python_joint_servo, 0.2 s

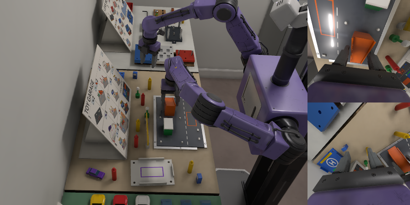R joints 148 -1 -15 90 30 -69 -60, 539 -339 123, 0 0 -100, -88 48 0, 52. L joints 109 -9 72 75 -39 -90 16, 431 -144 49, 0 0 -100, 100 2 0, 56. Torso joints 633. Base. Camera 549 908 1058, -3 -72 -69, -100 -1 6
right.servo_j([2.575, -0.009, -0.270, 1.567, 0.516, -1.212, -1.054])
right.gripper.move(0.052)
left.servo_j([1.895, -0.165, 1.256, 1.309, -0.689, -1.571, 0.279])
left.gripper.move(0.056)
torso.move(0.633)
base.move(0.000, 0.000, 0.000)

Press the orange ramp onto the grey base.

right.servo_j([2.579, -0.010, -0.270, 1.570, 0.516, -1.212, -1.054])
left.servo_j([1.898, -0.159, 1.267, 1.317, -0.691, -1.579, 0.289])
left.gripper.move(0.061)
